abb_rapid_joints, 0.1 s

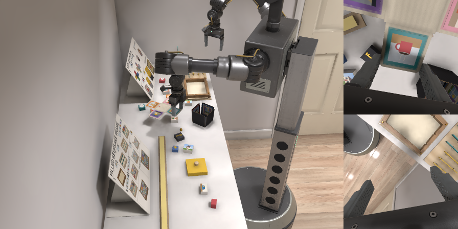R joints 121 38 -117 125 -71 16 94, 440 -261 312, -1 0 -100, 98 -18 -1, 96. L joints 97 27 -124 112 -59 -5 -13, 459 216 130, 0 0 -100, -8 -100 0, 67. Torso joints 827. Base. Camera -258 1658 1321, 37 -71 -60, -89 -45 -2
T_ROB_R: MoveAbsJ [120.7,38.0,-116.8,125.1,-70.6,16.0,94.3], vmax, fine, tool0;
T_ROB_R: g_MoveTo 96.4;
T_ROB_L: MoveAbsJ [96.8,27.4,-123.7,112.2,-59.3,-5.4,-12.9], vmax, fine, tool0;
T_ROB_L: g_MoveTo 66.5;
Set_torso [826.7];
Set_base [0.0,0.0,0.0];

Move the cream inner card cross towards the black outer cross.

T_ROB_L: MoveAbsJ [97.0,26.8,-123.6,114.3,-59.6,-6.3,-14.0], vmax, fine, tool0;
T_ROB_L: g_MoveTo 63.2;
Set_base [0.2,0.0,0.0];
